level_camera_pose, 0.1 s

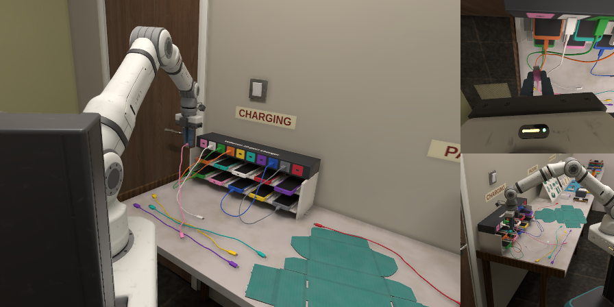R -159 334 1133, 1 100 -1, 88 -1 -48, 14. Base. Camera 537, 2 31 95, 100 -7 0
R460584533501600499588499452014 B500500500

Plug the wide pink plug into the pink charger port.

R467587543501600500582499443000
